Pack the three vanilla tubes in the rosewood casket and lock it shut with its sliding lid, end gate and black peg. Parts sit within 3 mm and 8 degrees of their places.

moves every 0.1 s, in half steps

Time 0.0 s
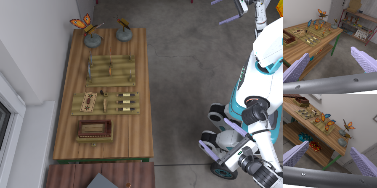C557 R620749562409539483467460586128e712791564 L579735358460542581575465556128e649767311

hold
R500494500 L500494500
R500480500e500480500 L500480500e498480500
R500464500e500464498 L500464500e502464500
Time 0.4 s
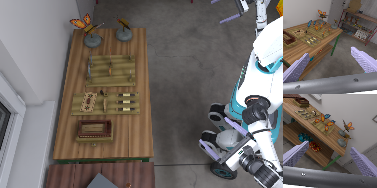C557 R620746562409539483467460586128e712789564 L579731358460542581575465556128e649765311

R500458500e500458498 L500458500e504456500
R500464500e500462498 L500462500e502460500
R500474500e500474498 L500472500e502472500
R500488500
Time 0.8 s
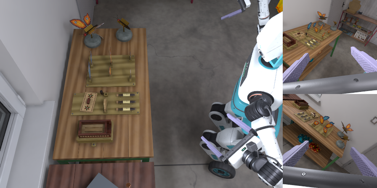C557 R620739562409539483467460586128e712781564 L579724358460542581575465556128e649757311

hold
hold
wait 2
B501500501
B508500507
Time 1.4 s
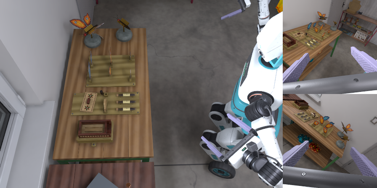C557 R620739562409539483467460586128e712781564 L579724358460542581575465556128e649757311

B520500517
B532501528
L496502502 B543502537
R496500498 B552502545
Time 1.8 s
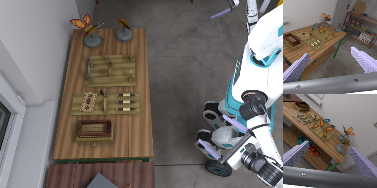C557 R599739562411538476461460583128e691781571 L574724356453542578571465562128e648757314

B559502551
L498500500 B562503555
R498500500 L500500498 B564504556
B563503555
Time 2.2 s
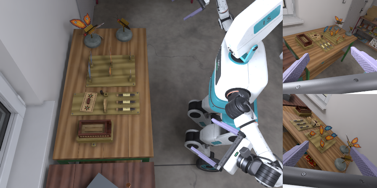C557 R555739556416539462447461575128e644781580 L563724349441542569560465572128e643757320

B559503552
B553503547
B546502540
B536501532
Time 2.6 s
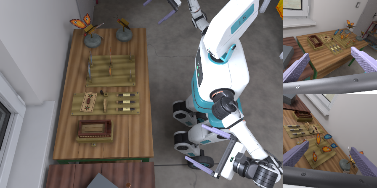C557 R516739546423539450437461567128e601781582 L554725341432542560549465580128e638757325

R504500502 B524500522
B512500511
R506498502 L502500502 B503500507
L500500502 B500500517
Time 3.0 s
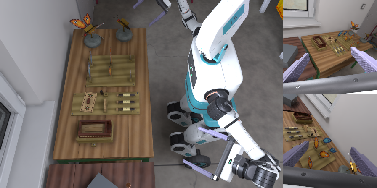C557 R505739541425539446434460564128e588781582 L553725339429542557545465582128e637757326

R500500500 B501500534
L500500498 B502500550
R498500496 L502500498 B503500560
B504500566
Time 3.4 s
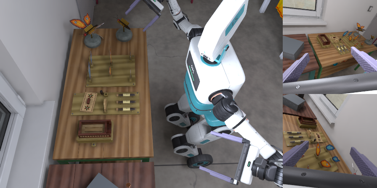C557 R496739529431539438427461556128e570781578 L565725334424542549535465587128e653757332

B504500566
R498500500 B503500560
B502500550
B501500537
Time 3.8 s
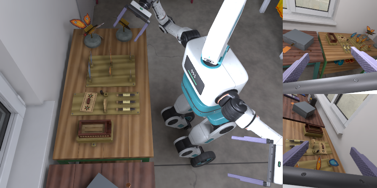C557 R481739506444539427418461541128e547781569 L587725328416542533518465592128e673757342

R500500502 L498500500 B501500520
hold
R502500504 L496500500
hold
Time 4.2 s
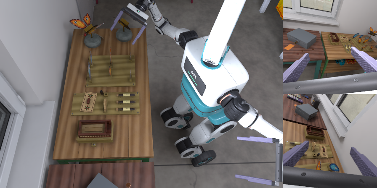C557 R479739500448539424416460537128e542781567 L593725327414542529514465593128e676757344

R500500500
hold
hold
hold
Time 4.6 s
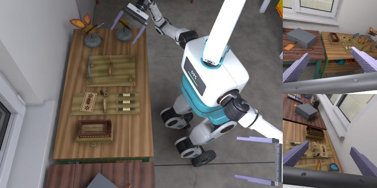C557 R479739500448539424416460537128e542781567 L593725327414542529514465593128e676757344

Re492504494
Re479512483
Re469516476
Re466516472
